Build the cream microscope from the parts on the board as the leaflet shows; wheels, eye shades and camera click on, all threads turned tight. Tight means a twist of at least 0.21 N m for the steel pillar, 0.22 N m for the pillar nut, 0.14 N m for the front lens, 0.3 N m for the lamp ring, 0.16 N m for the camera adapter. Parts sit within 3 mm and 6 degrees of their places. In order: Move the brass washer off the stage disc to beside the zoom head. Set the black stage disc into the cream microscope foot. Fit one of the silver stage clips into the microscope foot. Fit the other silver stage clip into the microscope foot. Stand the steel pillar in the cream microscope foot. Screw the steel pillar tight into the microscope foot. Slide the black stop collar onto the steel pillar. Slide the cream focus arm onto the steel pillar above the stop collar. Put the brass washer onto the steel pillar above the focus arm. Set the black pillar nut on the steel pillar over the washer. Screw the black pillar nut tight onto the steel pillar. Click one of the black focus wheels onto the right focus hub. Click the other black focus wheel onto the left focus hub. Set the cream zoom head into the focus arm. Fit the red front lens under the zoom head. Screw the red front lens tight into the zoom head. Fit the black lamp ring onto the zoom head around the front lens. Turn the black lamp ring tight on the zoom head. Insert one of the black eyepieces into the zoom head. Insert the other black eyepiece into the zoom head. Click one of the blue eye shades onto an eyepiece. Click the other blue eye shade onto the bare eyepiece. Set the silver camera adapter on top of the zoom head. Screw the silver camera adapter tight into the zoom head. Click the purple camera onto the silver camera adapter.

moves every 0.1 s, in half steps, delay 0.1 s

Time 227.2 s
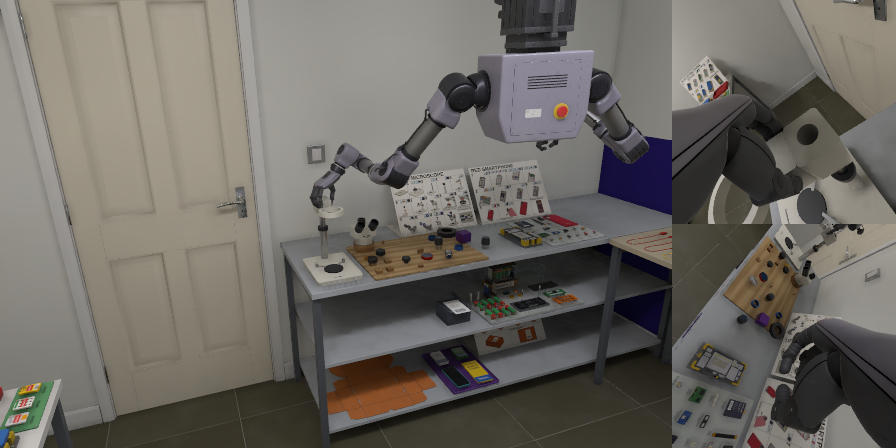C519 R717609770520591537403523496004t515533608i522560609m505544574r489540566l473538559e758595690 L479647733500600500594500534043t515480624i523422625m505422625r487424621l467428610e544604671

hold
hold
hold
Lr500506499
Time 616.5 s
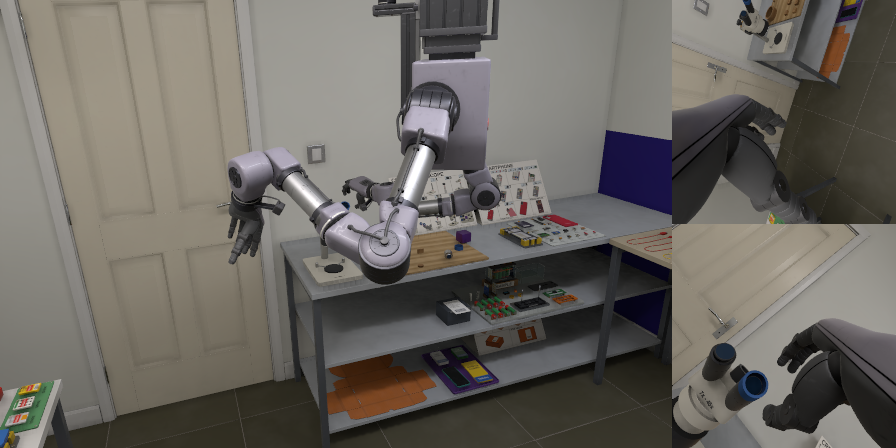C519 R510631694475568569448431550051t515514624i523579625m505579625r489540566l473538559e615613634 L442609514461591484489478403096t515512623i526394624m505394625r484394622l460398603e520591464

B476455498
B480463499
B487475499
B495490500
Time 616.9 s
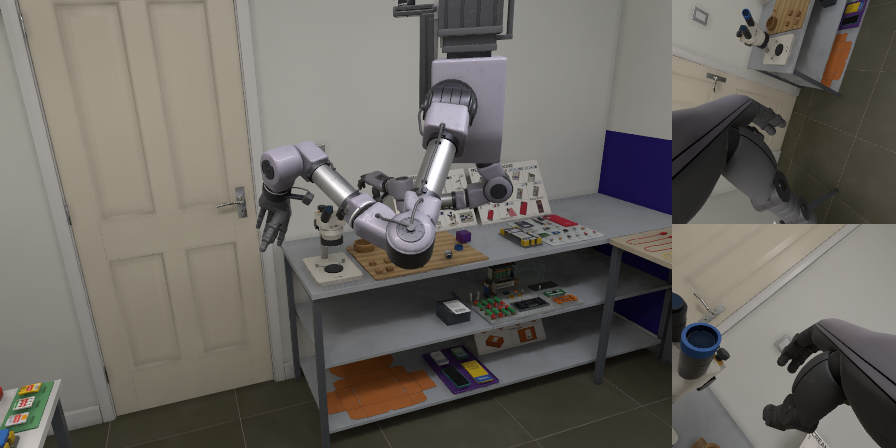C519 R524631709475568569448431550051t515514624i523579625m505579625r489540566l473538559e628613648 L455609529461591484488478403096t515512623i526394624m505394625r484394622l460398603e532591478

hold
R499500496
hold
hold
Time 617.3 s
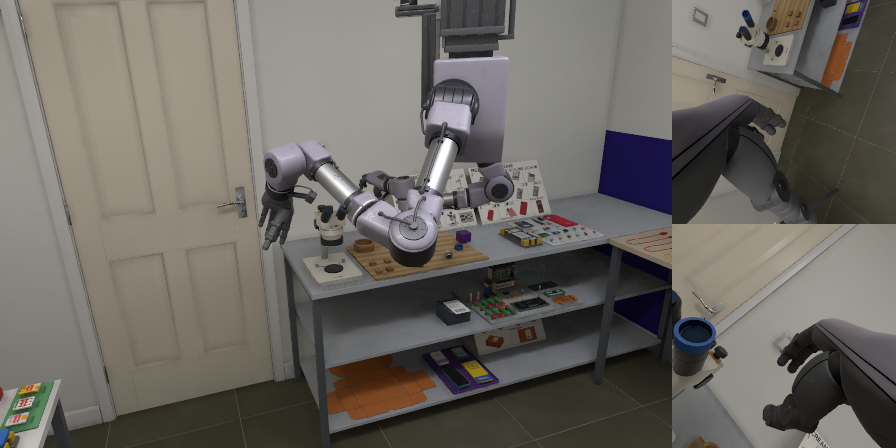C519 R523631709475568569448431550051t515514624i523579625m505579625r489540566l473538559e628613648 L455609528461591484488478403096t515512623i526394624m505394625r484394622l460398603e532591478

hold
hold
R515510507496506501500t500499500i500502500m500502500
R533522517491514504500
R559540530486526507500
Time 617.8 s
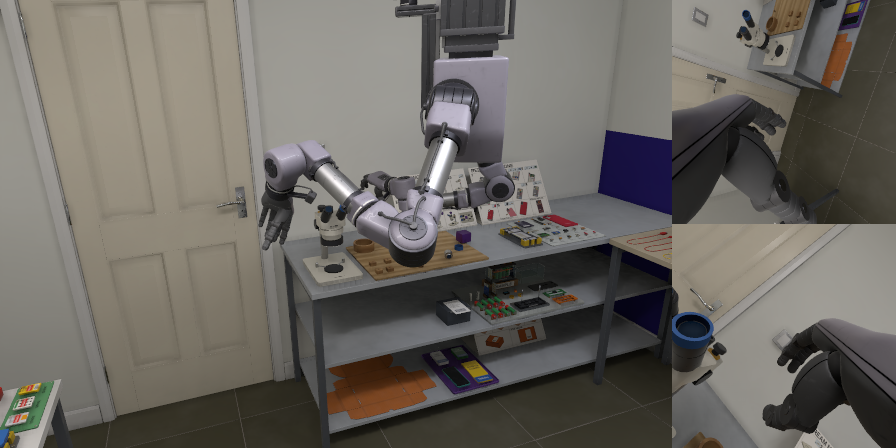C519 R527634710477570567451432555052t515513624i524580625m505581625r489540566l473538559e630612649 L455609528461591484488478403096t515512623i526394624m505394625r484394622l460398603e532591478

R578554538482536509500
R589562542480540510500
R591562545480540510500
R592562547478540510500
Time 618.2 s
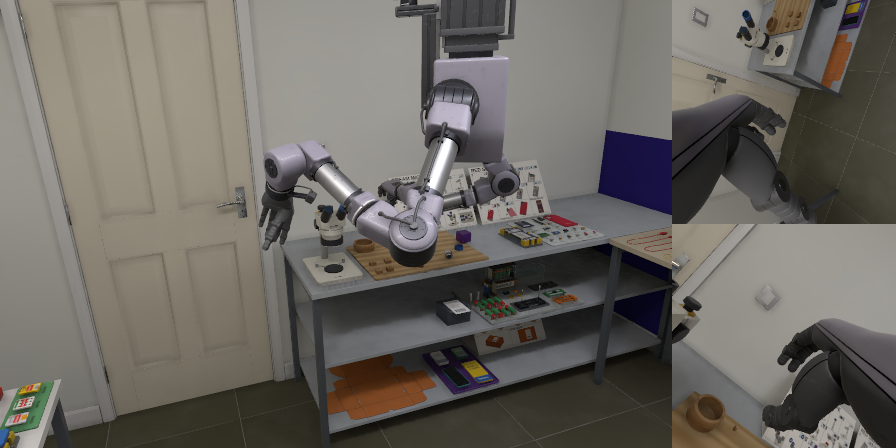C519 R546646719489579561475439575053t515513624i524581625m505581625r489540566l473538559e636608655 L455609529461591484488478403096t515512623i526394624m505394625r484394622l460398603e532591478

R594562548478542510500
R594562548478542508500
R593562545478540508500
R594562548478542510500
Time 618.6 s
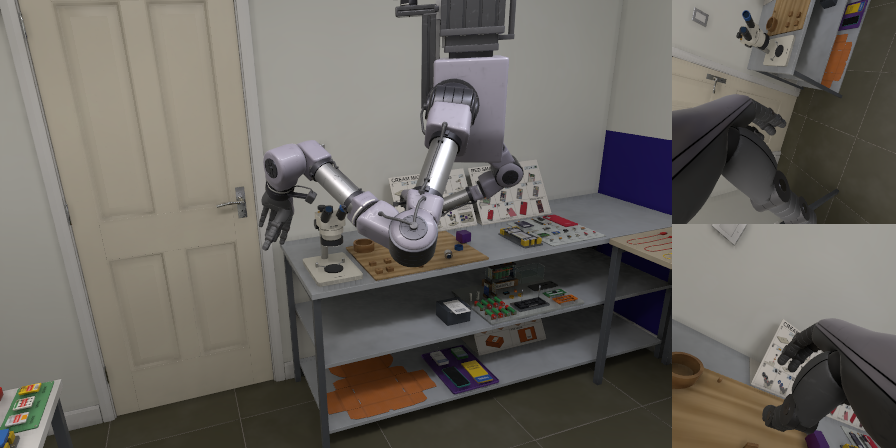C519 R566660729499588548503452588053t515513624i524581625m505581625r489540566l473538559e640603665 L455609529461591484488478403096t515512623i526394624m505394625r484394622l460398603e532591478

R596564548478544510500
R594562548478542510500
R596564548478542510500
R598564550478542510500
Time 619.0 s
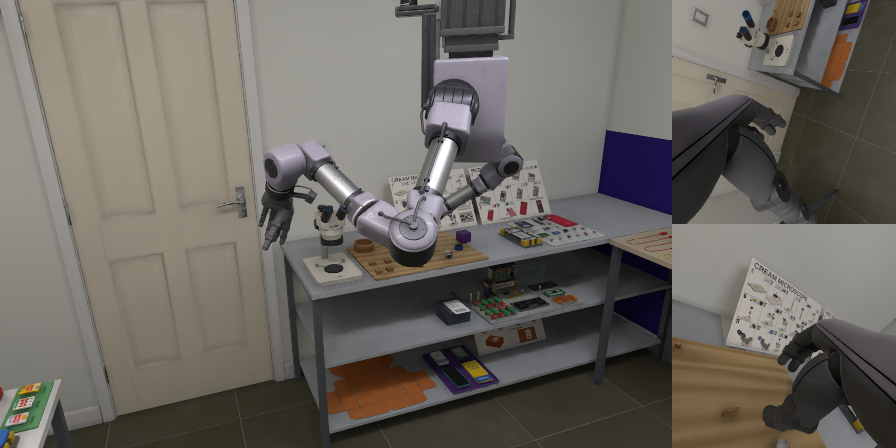C519 R588675740505595532535469588053t515513624i524581625m505581625r489540566l473538559e643596677 L455609529461591484488478403096t515512623i526394624m505394625r484394622l460398603e532591478

R592560547478540510500
R592560547478540510500
R594562548478540508500
R597562546478540510500
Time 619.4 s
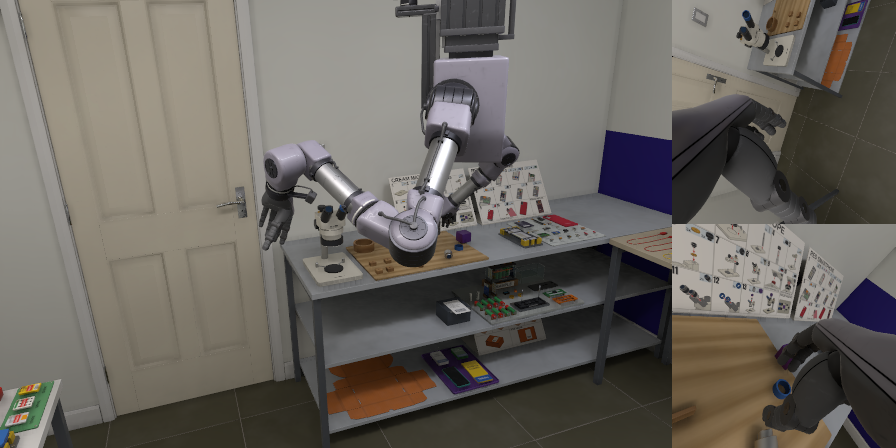C519 R611691751504599512565489575053t515513624i524581625m505581625r489540566l473538559e641592687 L455609529461591484488478403096t515512623i526394624m505394625r484394622l460398603e532591478

R587556542478536510500
R569542534484528507500
R542526523491520504500
R521514508
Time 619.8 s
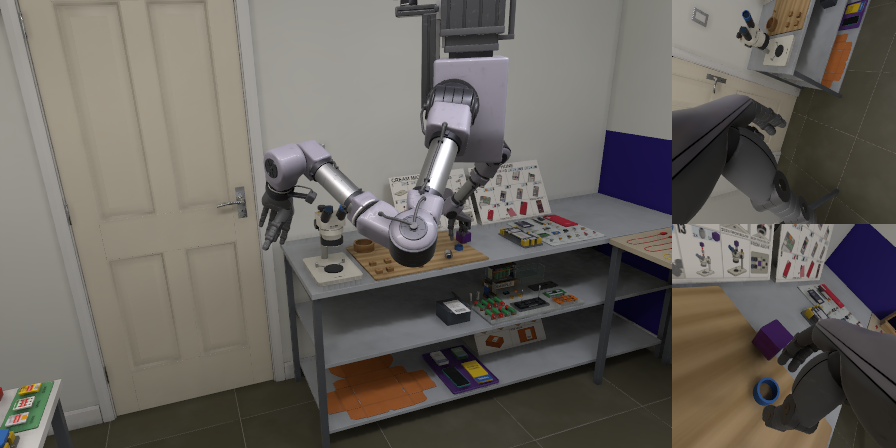C519 R623699757499600501578500562053t515513624i524581625m505581625r489540566l473538559e636593691 L455609529461591484488478403096t515512623i526394624m505394625r484394622l460398603e532591478

R505504503498502500500
hold
hold
hold
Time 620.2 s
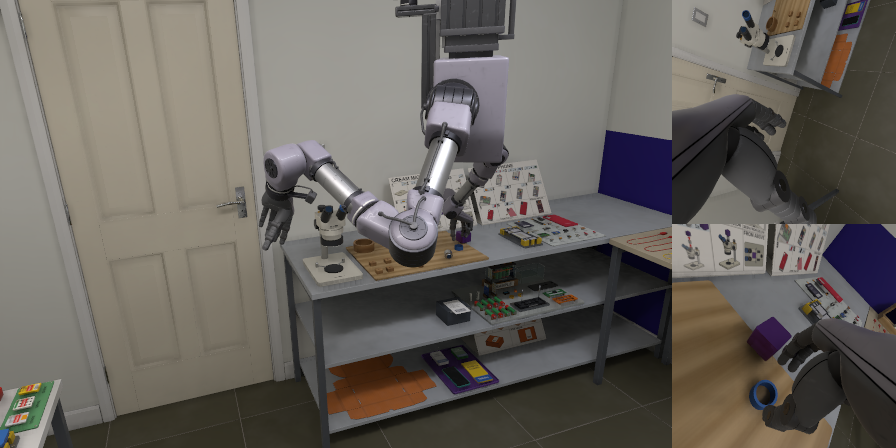C519 R624699757500600500579500561053t515513624i524581625m505581625r489540566l473538559e635593691 L455609529461591484488478403096t515512623i526394624m505394625r484394622l460398603e532591478

hold
hold
hold
R500500498
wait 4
R500516502
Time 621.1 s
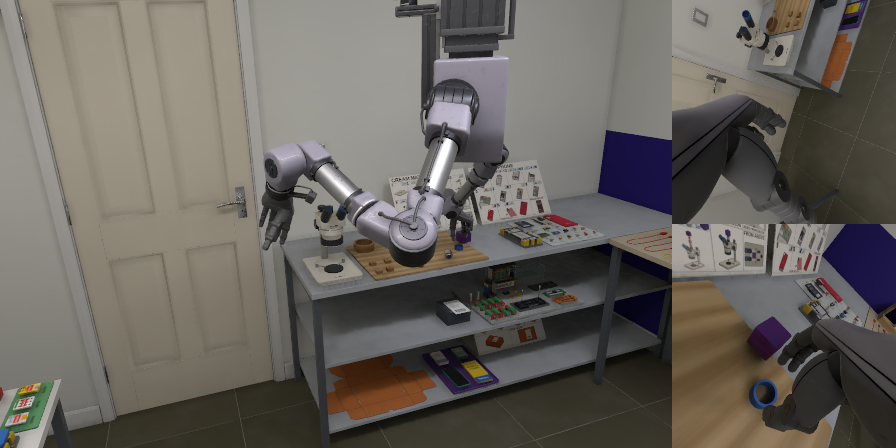C519 R624699757500600500579500562053t515513624i524581625m505581625r489540566l473538559e635593691 L455609529461591484488478403096t515512623i526394624m505394625r484394622l460398603e532591478

R500530502
R498538500
R500538502500500498500
R500534500
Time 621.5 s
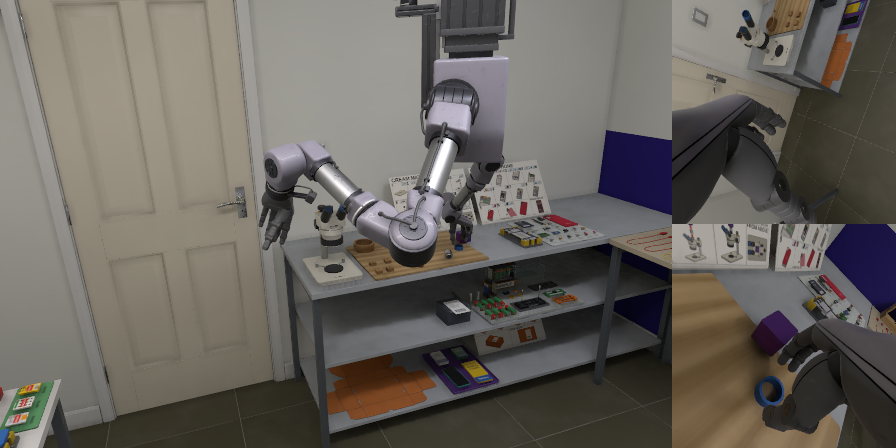C519 R624706758500600500579500562053t515513624i524581625m505581625r489540566l473538559e627601688 L455609529461591484488477403096t515512623i526394624m505394625r484394622l460398603e532591478

R498528498
R500516498
R500504500
hold
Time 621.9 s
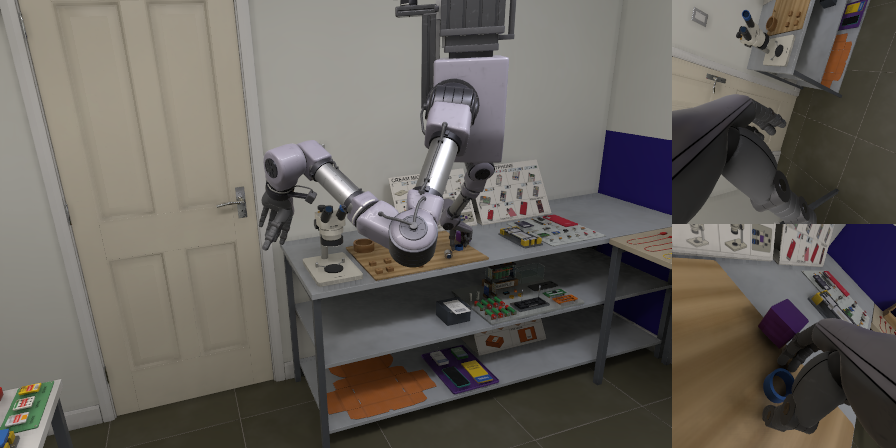C519 R624711757500600500579500562053t515513624i524581625m505581625r489540566l473538559e622604687 L455609529461591484488477403096t515512623i526394624m505394625r484394622l460398603e532591478

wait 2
Rt500502500i500498500m500498500
Rt500505500i500495500m500495500
hold
Rt500504500i500495500m500495500
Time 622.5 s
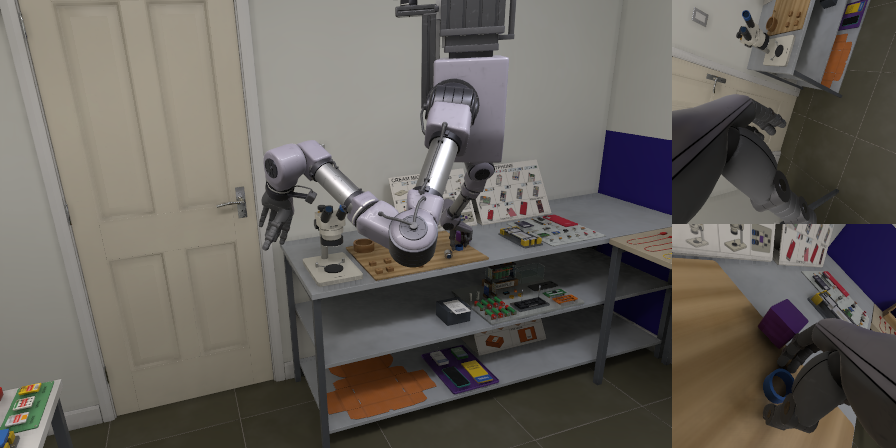C519 R624711757500600500579500562046t515517624i523577625m505577625r489540566l473538559e623604687 L455609529461591484488478403096t515512623i526394624m505394625r484394622l460398603e532591478

Rt500504500i500495500m500495500
Ri500495500m500495500
Rt500503500i500495500m500495500
Rt500503500i500495500m500495500
